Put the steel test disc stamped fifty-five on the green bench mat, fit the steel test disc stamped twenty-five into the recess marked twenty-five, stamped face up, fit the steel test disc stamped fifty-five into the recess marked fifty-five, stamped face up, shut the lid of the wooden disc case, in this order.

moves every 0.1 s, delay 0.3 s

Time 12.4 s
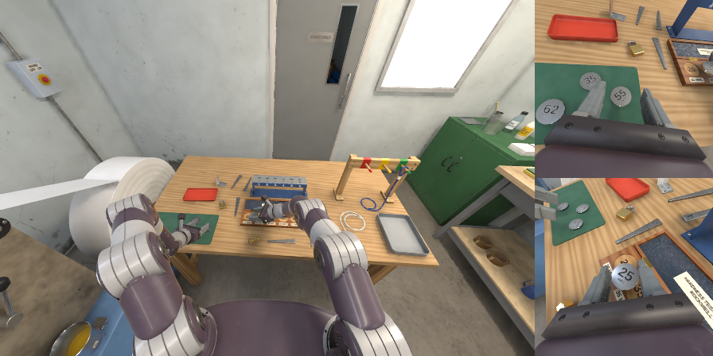C543 R481702393426561528536500593049e534615333 L419698374518560578597500478062e416596318

R490504504497501493500
R493505502
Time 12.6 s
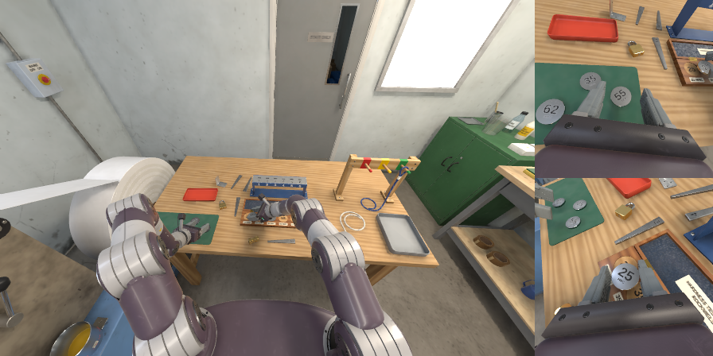C543 R479704394429565527536500593049e532616333 L419698374518560578597500478062e417596318

R497505500500500498500
R499503499
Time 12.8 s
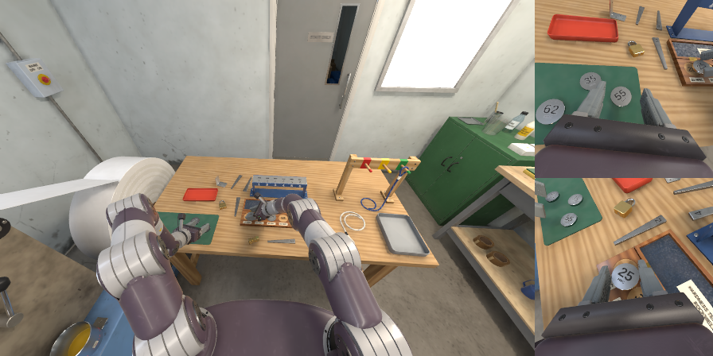C543 R476705395433570525536500593049e529616333 L419698374518560578597500478062e417596318

R499500500
R498500500
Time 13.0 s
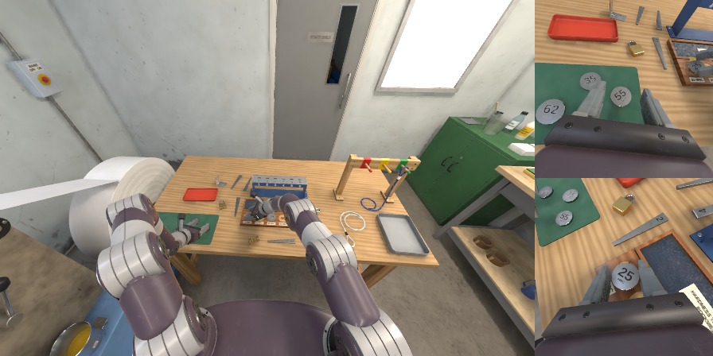C543 R475706396435572525536500593049e528618333 L420698374518560578597500478062e417596318

R498500500501500502500
R499499499502500506500
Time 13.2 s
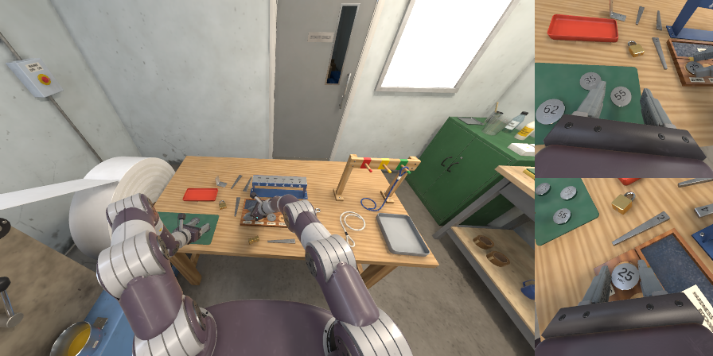C543 R474707396435572525536500593049e528619333 L419698374518560578597500478062e417595318

R501500498504500509500
R502500499505500510500
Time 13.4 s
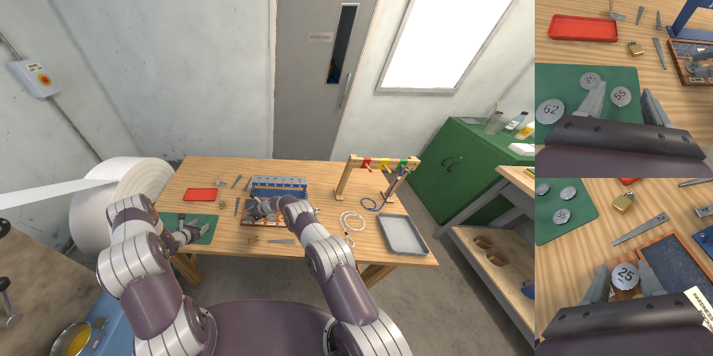C543 R474707397435572525536500593049e528620333 L419698374518560578597500478062e417596318

R503500499504500510500
hold
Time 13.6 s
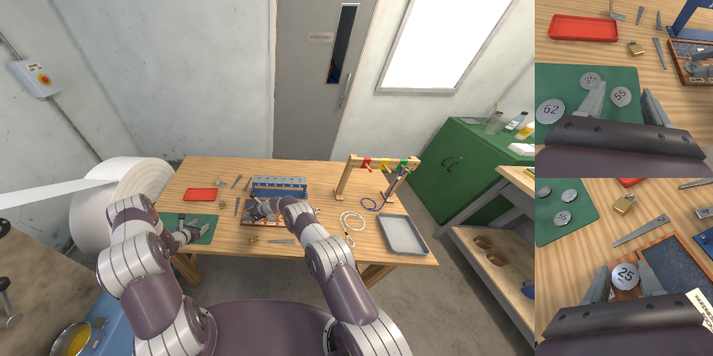C543 R473707396432568526536500593049e529621333 L420698374518560578597500478062e417596318

R502500499501501502500
hold
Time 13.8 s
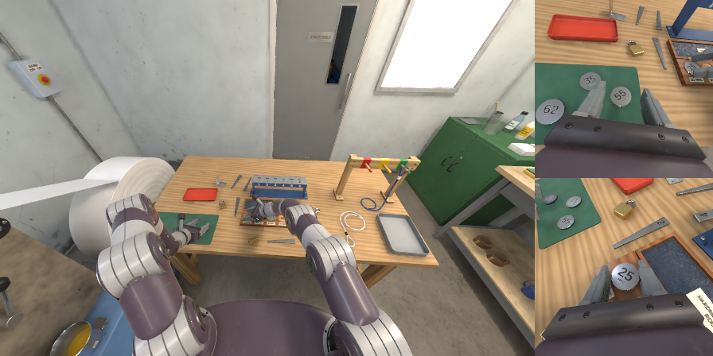C543 R474708397427562528536500593049e531624332 L419698374518560578597500478062e417596318

R501500499
R501500499500500500515 L501500500
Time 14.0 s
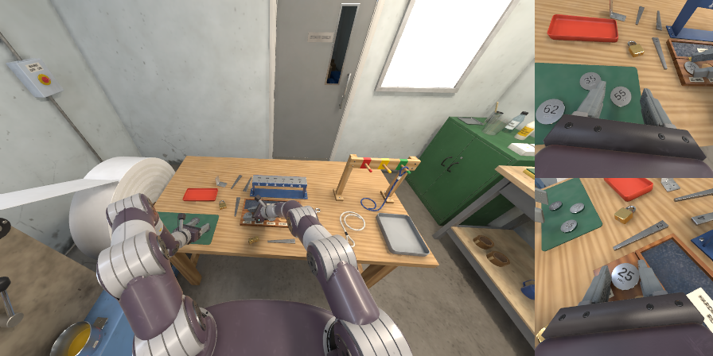C543 R474708397425559529536500593049e531625332 L419698374518560578597500478062e417596318

L502508504
R501499498 L503516509
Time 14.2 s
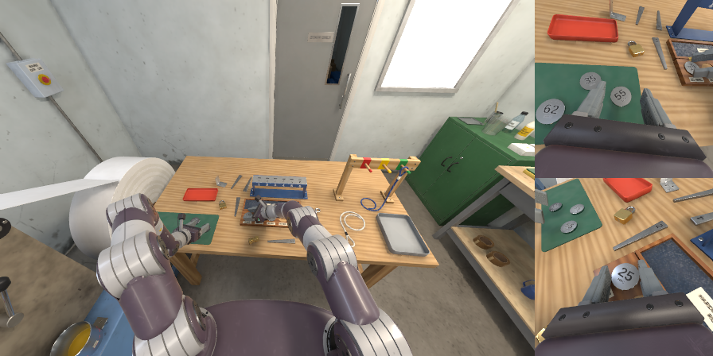C543 R474708397425559530536500593049e531625332 L419698375518560578597500478062e417596318

R501493498 L504522511
R503485498 L504522510
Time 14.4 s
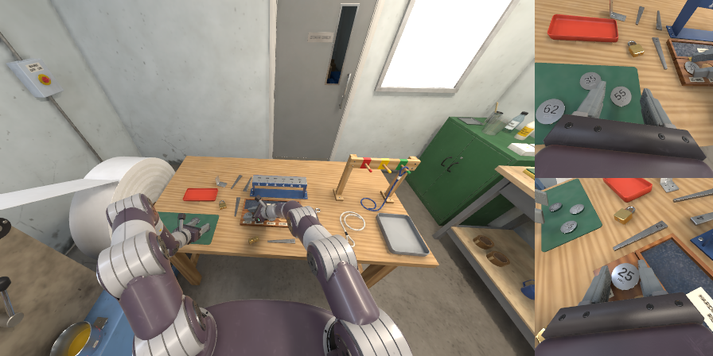C543 R474708397425559530536500593063e531625333 L419699375518560578597500478062e417597319

R508477496 L503517505
R512473494 L502511501
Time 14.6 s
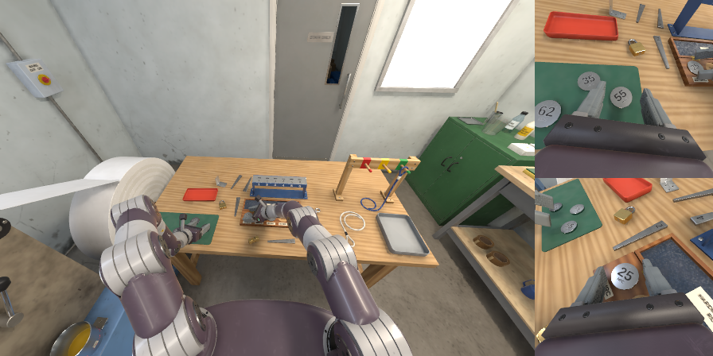C543 R474708396425559529536500593064e531624332 L420703377518560578597500478062e417602320

R512476494500499500500 L502505499
R509483495
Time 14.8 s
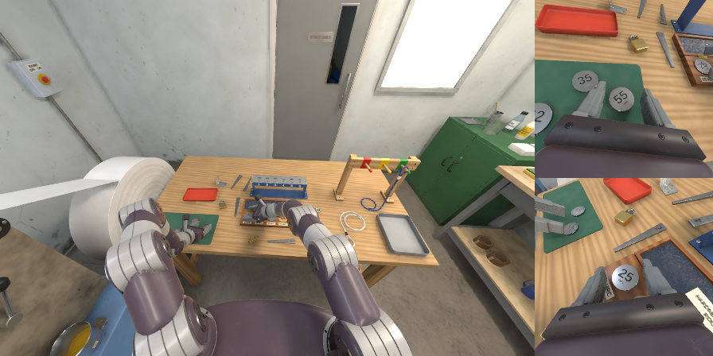C543 R475704396425559530537500593064e532618332 L421708379518560578597500477062e418606321

R505491497
hold
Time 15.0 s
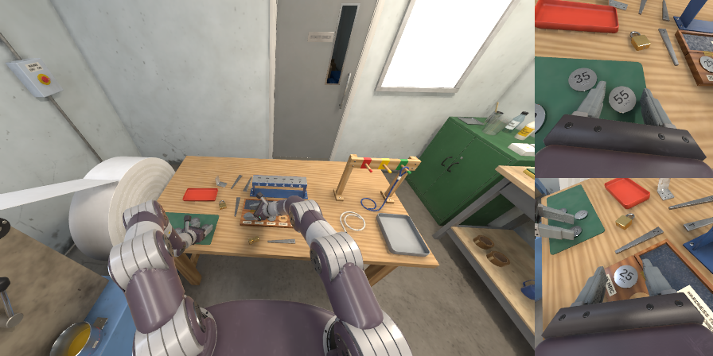C543 R478697395425559530537499593064e533613332 L421710380518560578597500478062e418608322

hold
L500498499500500500460
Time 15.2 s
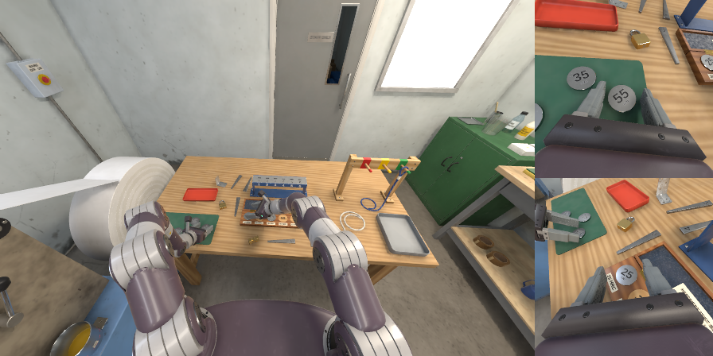C543 R479695395425559529536500593064e534610332 L421710380518560578597500478062e418608322

L501498499500500500460
L501499499500500500460
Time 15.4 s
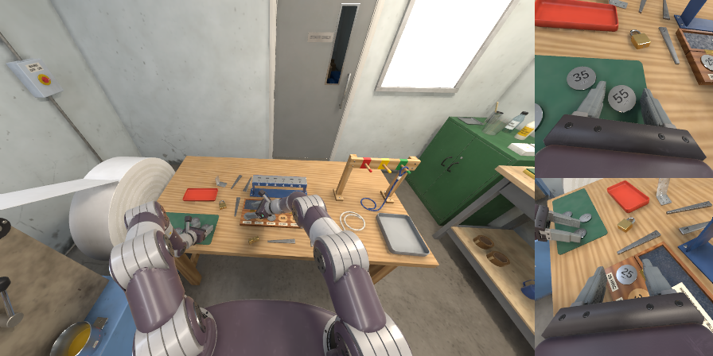C543 R479695395425559529536500593064e534610332 L421711380518560578597500478062e418608322

L501499499500500500490
L501498499500500500490
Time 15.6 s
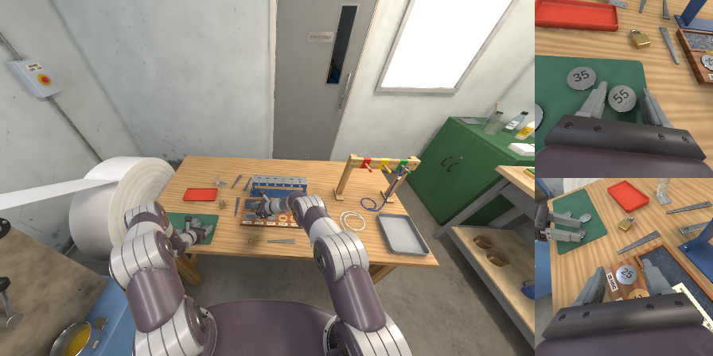C543 R479695395425559529536500593064e534610332 L421710380518560578597500478049e418608322

L501498499500500501490
hold
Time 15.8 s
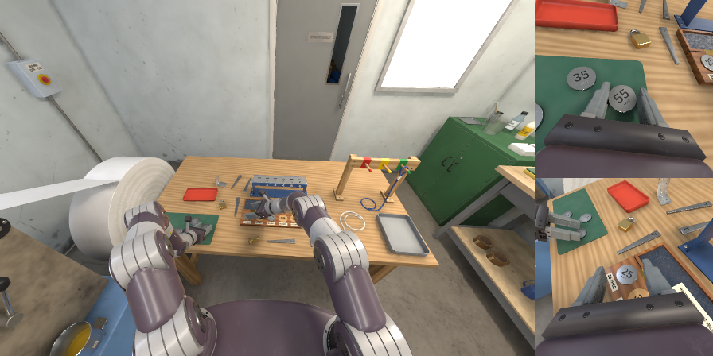C543 R479695395424559529536500593064e534610332 L421710380518560578597500478049e418608322

L501499499
hold
hold
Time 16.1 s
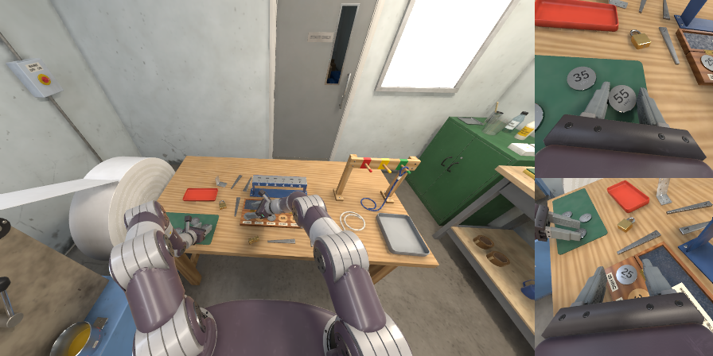C543 R479695395425559529536500593064e534610332 L421710380518560578597500478049e418608322

hold
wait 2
R502498498
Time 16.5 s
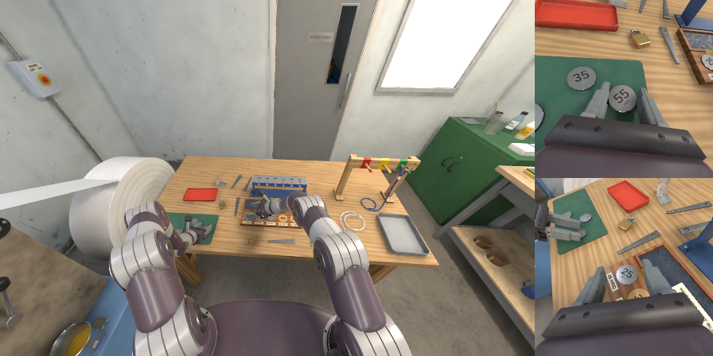C543 R479695395425559529536500593064e534610332 L421710380518560578597500478049e418608322

hold
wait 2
R509497499499503500460 L502490499
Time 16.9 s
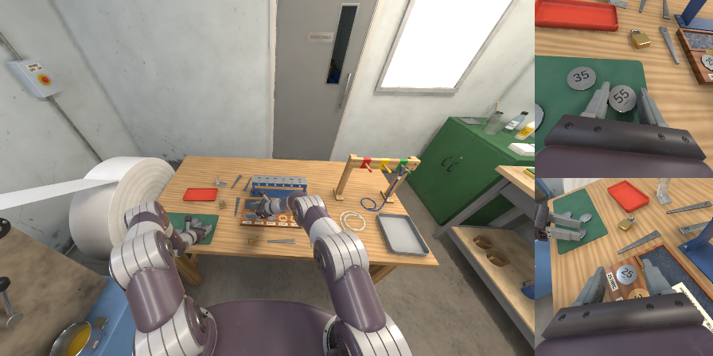C543 R479695394425559529536500593064e534610332 L421710380518560578597500478049e418608322

R519494499499507501460 L505481499500501500500
R531491498498511502460 L516474501500503500500
R539491498497514502474 L529473502500505500500
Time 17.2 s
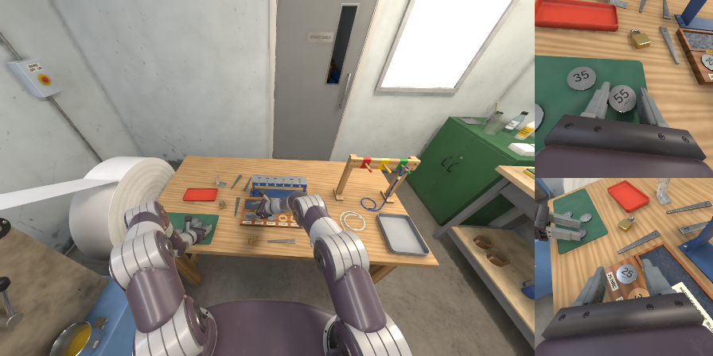C543 R479695394425559529536500593064e535609332 L421710379518560578597500478049e418607322

R545491498496516503500 L540472503500507500500
R547492498496517503500 L545473503501509499500
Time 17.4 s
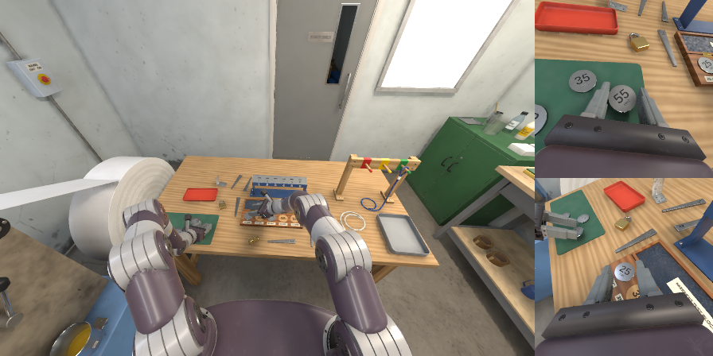C543 R484694394426559533542501591024e538606331 L422706379518560578597500477049e420601322

R547494498496518503500 L550476504501510499500
R547495498496518502500 L553482504500510500500
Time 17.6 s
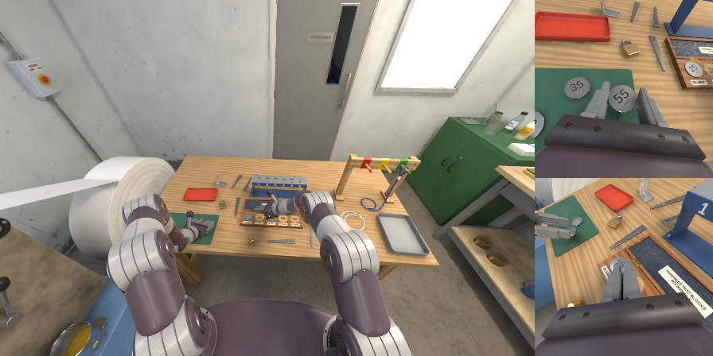C543 R493692394429558540552504585000e542602330 L429700380521561577596501473049e425596323

R547497498496517502500 L554489504500510500500
R548498498496517502500 L555494503500511499500
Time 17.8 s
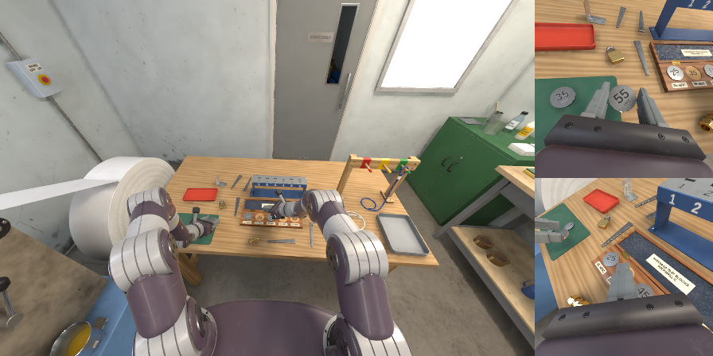C543 R505690394435558549565509576000e546599328 L441694382528560575594500465049e430591324

R548498498496518503500 L556497503500511499500
R548498498496518503500 L555498504501511500500
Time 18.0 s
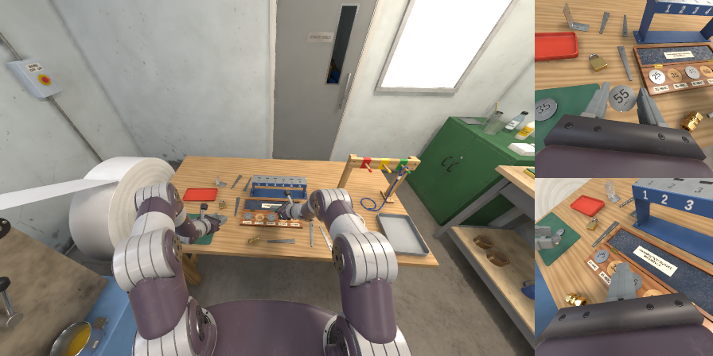C543 R512690394439558554572511569000e550596327 L449692383531561573592501461049e438589325

R548499497496518502500 L555499504501511500500
R548498498496518502500 L555501503500511499500
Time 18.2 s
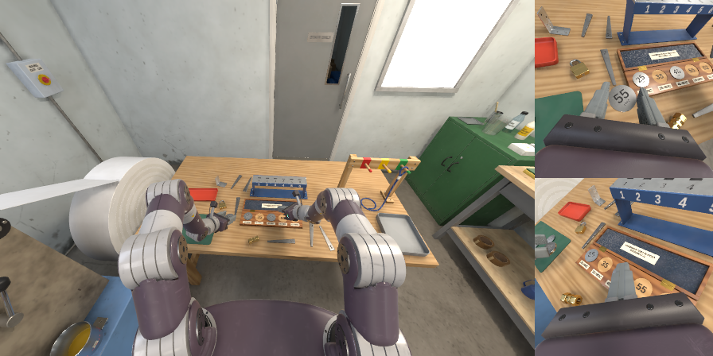C543 R525689394447559561581515556000e555594326 L464691384538561570588500452049e444588327

R548499497496518502500 L555504502500510499500
R548500497496517503500 L554506503500510500500
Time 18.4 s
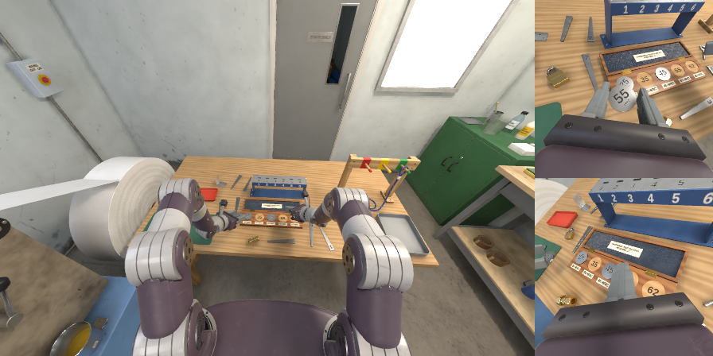C543 R532689393452560564586518548000e559593324 L472691385542560568585501447049e451589328

R546500497496517503500 L554509503500510500500
R542501498496516502500 L552512503501510500500
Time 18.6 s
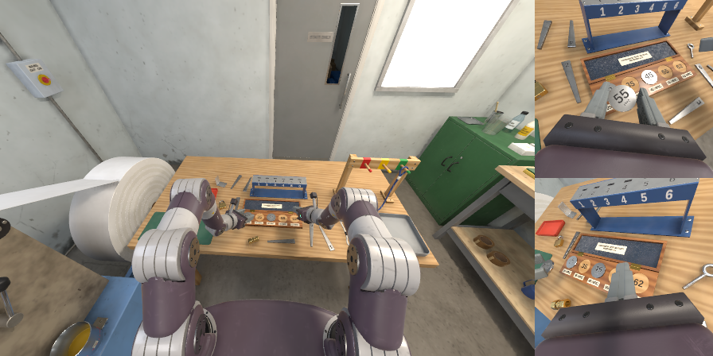C543 R542689393459561568591521536000e562592323 L484692385547560564580500440049e458590329

R532501498497512501500 L548515502501509499500
R521500498499508500500 L543516502500509499500
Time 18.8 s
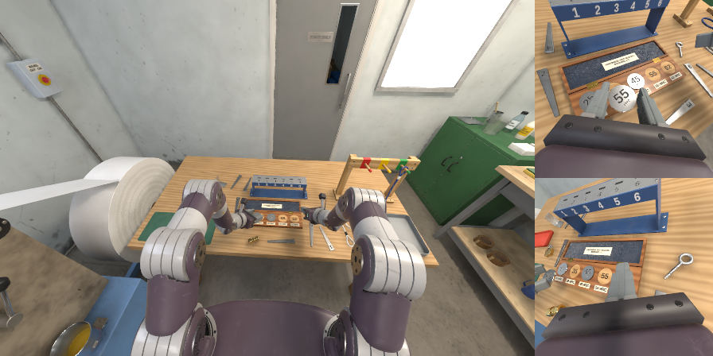C543 R554689393468562571595524521000e566591322 L498694387553561559575500433049e464593330

R510500498499505500500 L532514501500507500500
R502499499 L520510500500504500500
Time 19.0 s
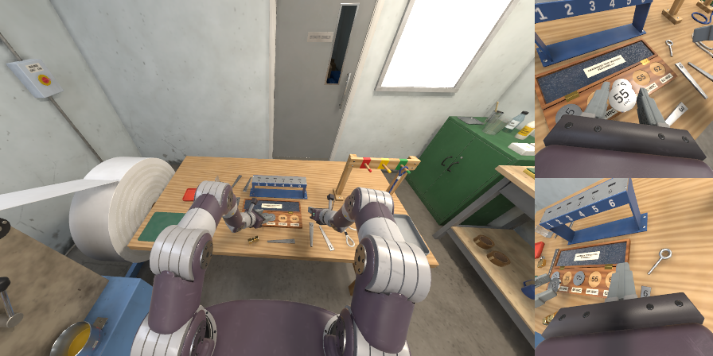C543 R560690392473564572596526513000e568591321 L506696387556560557571501430049e470597331

L510504500
R499498499
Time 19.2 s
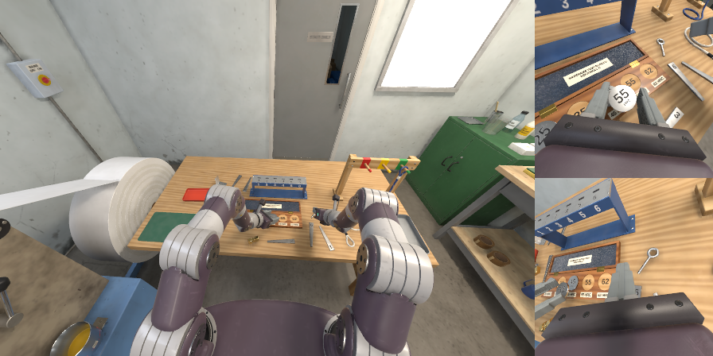C543 R564690392477564573596526508000e569591320 L514700388559561553566500425049e474602331

L499499499
hold
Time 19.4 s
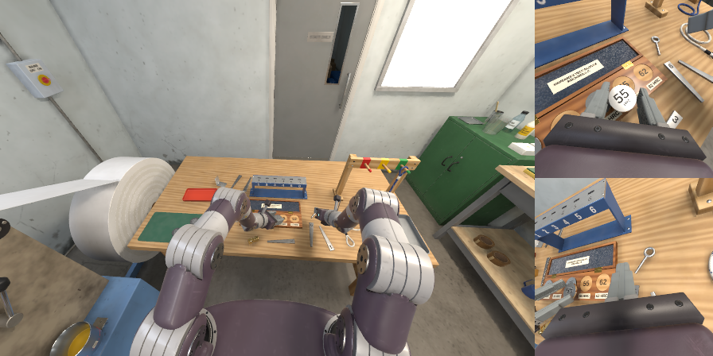C543 R564690392477564573596526507000e569590320 L518702388561561552565500424049e475603332

hold
hold
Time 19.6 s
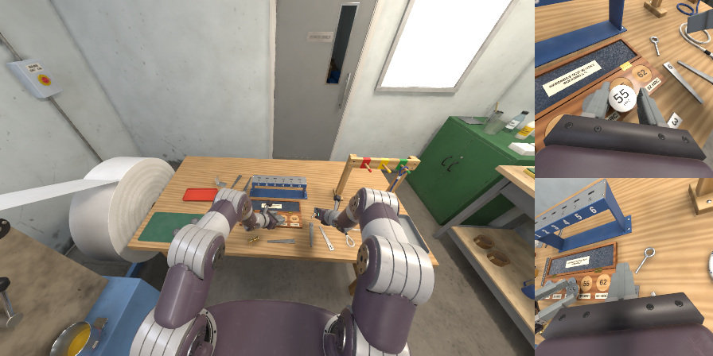C543 R565690392477564573596526507000e569590320 L518702388561560552565500424049e476603332

hold
R499499499
R498499499
L499499499
R498499499
hold
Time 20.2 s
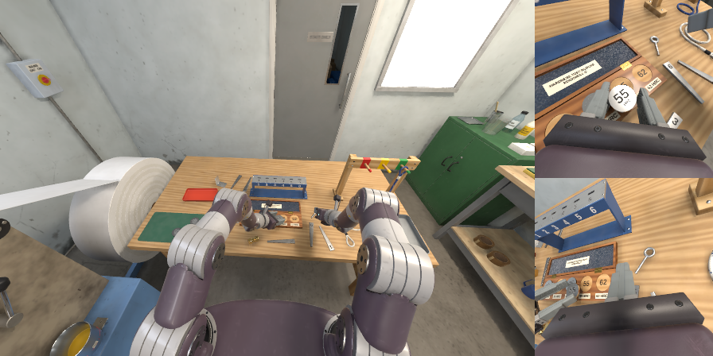C543 R564690392477564573596526507000e569590320 L518702388561560552565500424049e476603332

hold
L502501501499501502500
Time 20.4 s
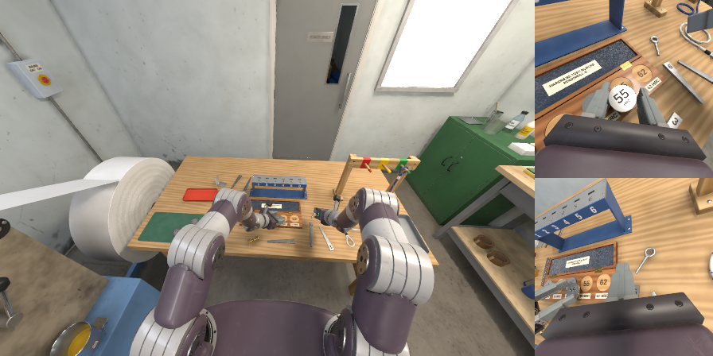C543 R564690392477564573596526507000e569590320 L518702388561560552565500424049e476603332

L505503504497501504500
L507504507496500505500
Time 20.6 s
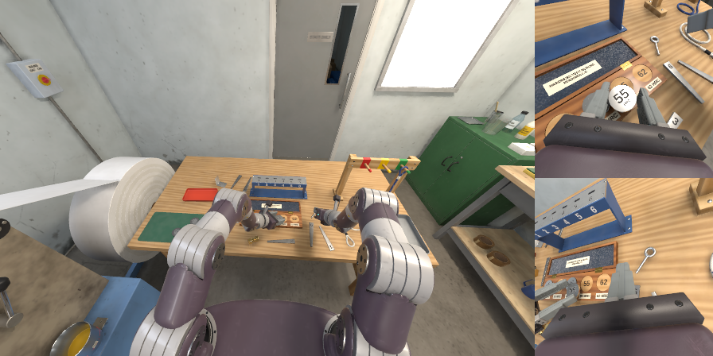C543 R564690392477564573596526507000e569590320 L518702388561560552565500424049e476603332

L509504508495499506500
L509504507495500506500
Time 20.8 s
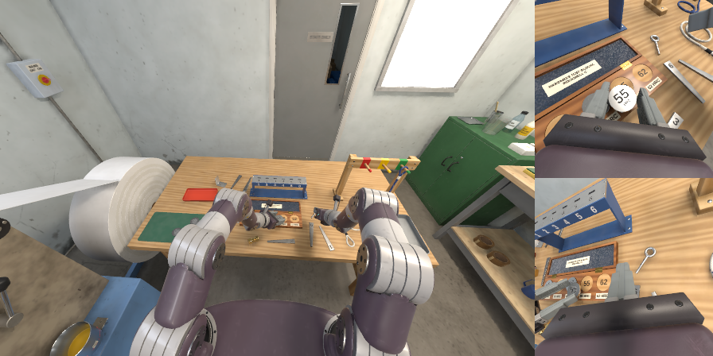C543 R564690392477564573596526507000e569590320 L519703389559563550564500423049e477604332

L507504506496500506500
L504505503497500504500
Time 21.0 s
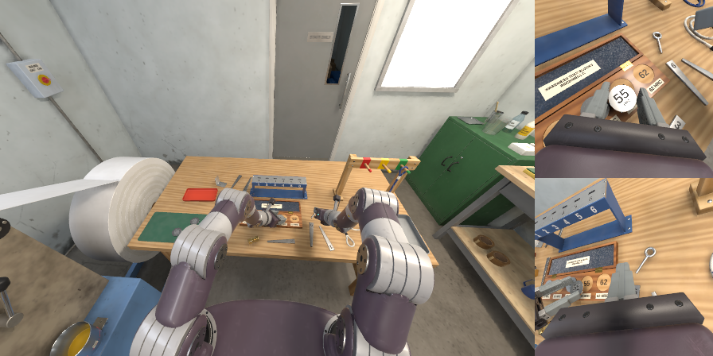C543 R564690392477564573596526507000e569590320 L521704391556567548565500424049e478604332

L502505502
L501503501
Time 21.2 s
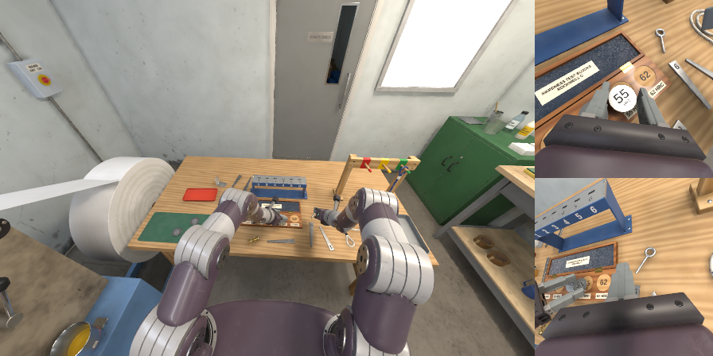C543 R564690392477564573596526507000e569590320 L523706393554572545564500423049e480605333

L501501500
L502499500
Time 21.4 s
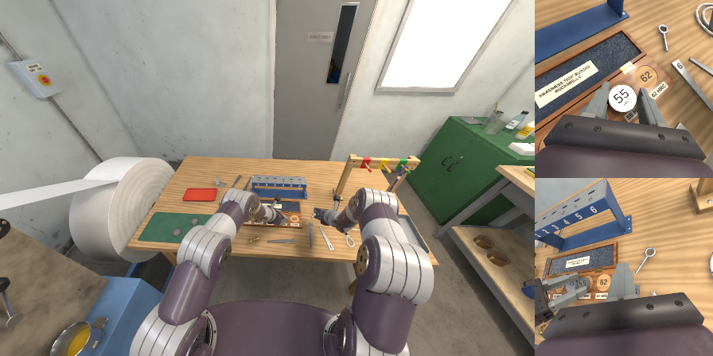C543 R564690392477564573596526507000e569590320 L524707394552573544564500423049e481606333

L502499500501500499500
L501499500504500496500
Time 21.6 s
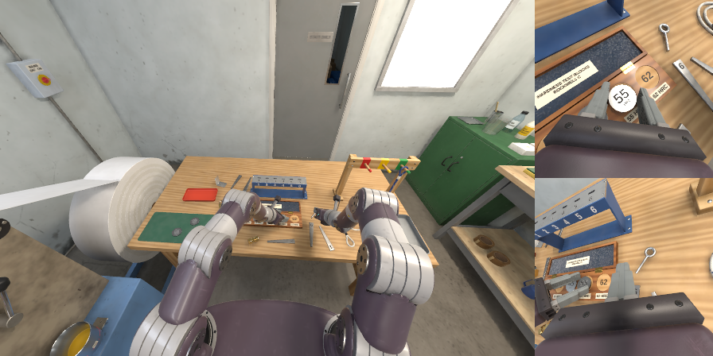C543 R564690392477564573596526507000e569590320 L524708394553573544564500423049e481606333

L499500499506500493500
L498500498507500491500
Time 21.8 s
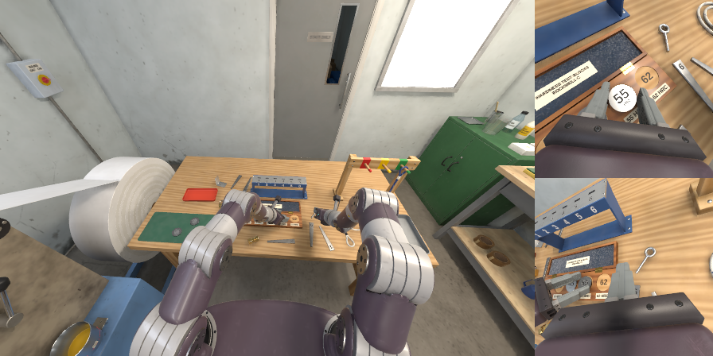C543 R564690392477564573596526507000e569590320 L525708394553572544564500423049e481607333

L497500499507500492500
L498500499505500495500
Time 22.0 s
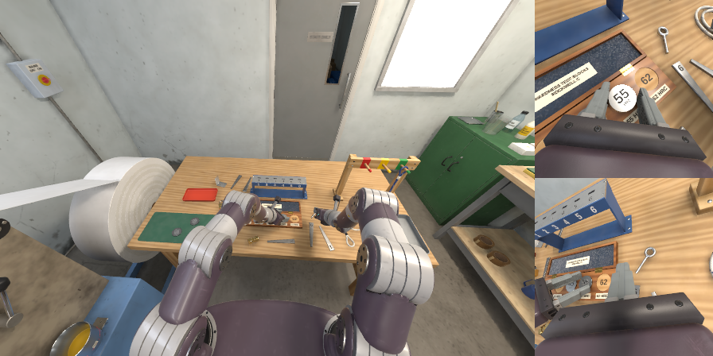C543 R564690392477564573596526507000e569590320 L525708394556568547564500423049e480609333

hold
hold
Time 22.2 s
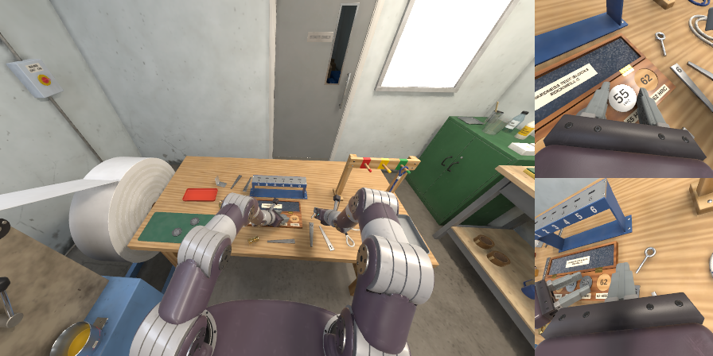C543 R564690392477564573596526507000e569590320 L524708394560562551564500423049e479611333

R494508499 L499500499500500500515
R489517498 L499499499
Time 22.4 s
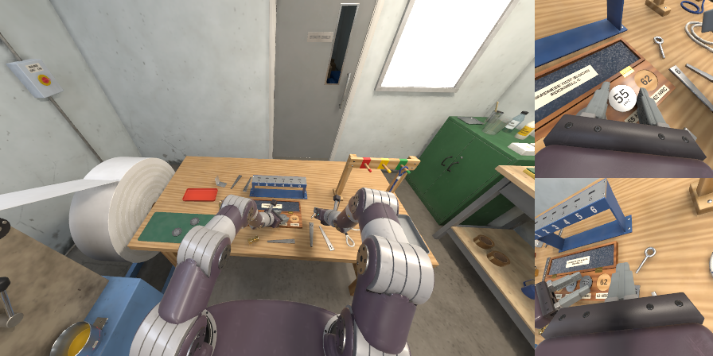C543 R564690392477564573596526507000e569590321 L524708394561560552564500424049e479612333

R487521498500501500500 L498491498
R489518498 L495481499499499500500
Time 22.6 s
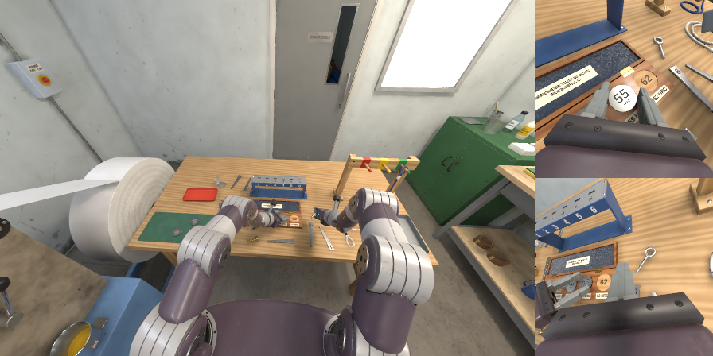C543 R563691392477564573596526507000e568591321 L524708394561560552564500424063e479612333

R493510498 L484473500498495499500
R497502498 L471469501497492498460
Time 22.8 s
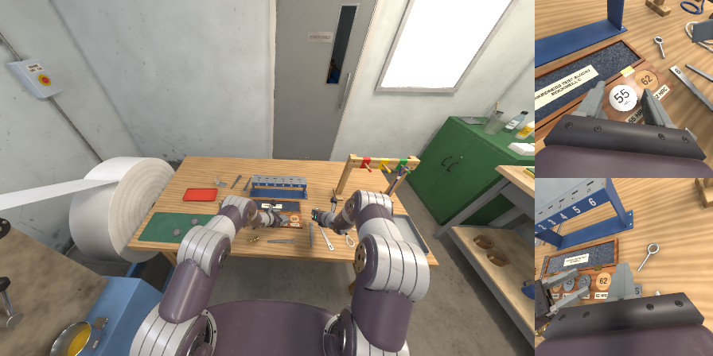C543 R561696392478565573596526506000e567595322 L524707394561560552564500424064e479611333

L458470502497489497460
L451475503496487496460
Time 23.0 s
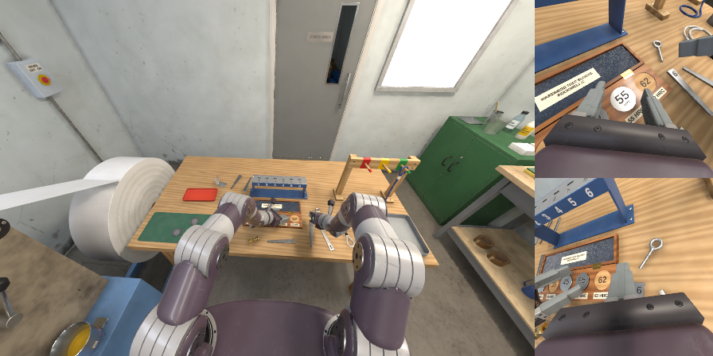C543 R559699392478565573596526506000e566598322 L520700394559560554568498427064e477605332

L445483503495485495474
L442492503495484495500
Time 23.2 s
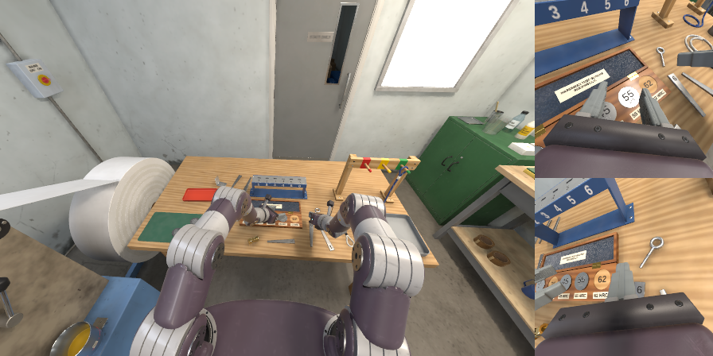C543 R559699392478564573596526506000e566598323 L513695395557560556572496431026e473598332

L442497504495484496500
L441500503495483496500
